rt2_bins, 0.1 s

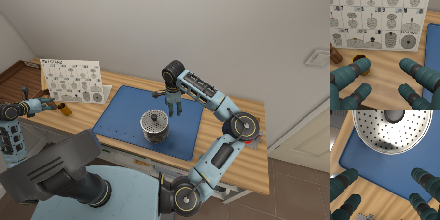R 458 -187 279, 0 1 -100, 96 28 1, 63, tips 18 -40 131, 19 40 131, -19 40 131, -19 -40 131. L 481 469 272, 76 0 -64, 0 -100 0, 34, tips 19 25 131, 19 -25 131, -19 -26 131, -19 26 131. Base. Camera -13 -201 892, 60 6 -80, 6 -100 -4

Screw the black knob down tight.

0 129 112 129 128 128 128 110 128 128 128 128 128 128 128 128 128 128 128 128 128 128 128 128 128 128 177 128 128 128 128 128 128 128 128 128 128 128 128 128 128 128
